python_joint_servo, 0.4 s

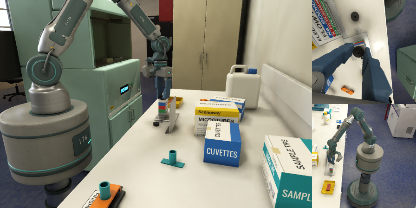R joints -30 27 112 0 41 -23, 462 246 118, 0 0 -100, -79 61 0, 28. Torso joints 254. Camera 626 -776 399, -17 94 -30, 98 18 -1
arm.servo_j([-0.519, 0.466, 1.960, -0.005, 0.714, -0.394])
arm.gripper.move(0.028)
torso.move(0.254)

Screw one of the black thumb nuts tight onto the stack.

arm.servo_j([-0.513, 0.482, 1.928, 0.002, 0.721, 0.600])
arm.gripper.move(0.019)
